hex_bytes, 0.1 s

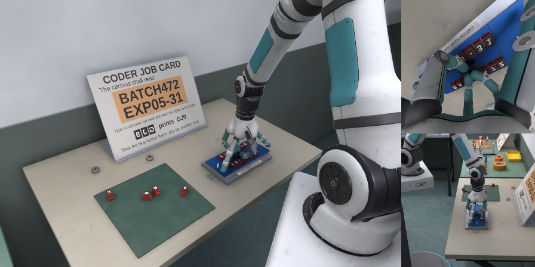R 165 572 758, 1 100 0, -65 1 76, 12, tips 0 -13 132, 112 -36 129, 7 12 132, -8 12 132, -111 -37 131. Camera 604, 3 55 84, 100 -6 0

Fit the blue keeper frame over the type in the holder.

800800800800800800E4B8007E980080080080080C81C7FC7F680E7FB800800800
